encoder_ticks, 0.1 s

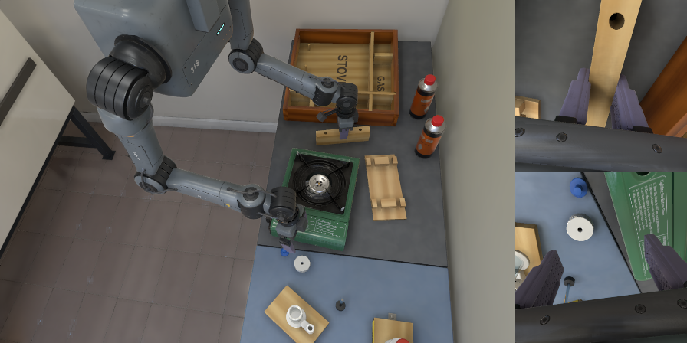R joints -13 4 -6 104 -13 -81 20, 383 -212 147, 16 0 -99, 0 100 0, 94. L joints -5 -4 4 81 12 -76 10, 378 264 52, 0 0 -100, -44 90 0, 27. Torso joints 677. Base. Camera 576 -583 1262, -31 41 -86, 90 41 -13
1903,2098,1982,3226,1900,1125,2272,94,1986,2008,2094,2975,2190,1189,2158,27,677,0,0,2048

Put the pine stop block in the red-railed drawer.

1903,2098,1982,3226,1900,1125,2273,94,1983,2010,2091,2988,2192,1179,2158,0,677,0,0,2048
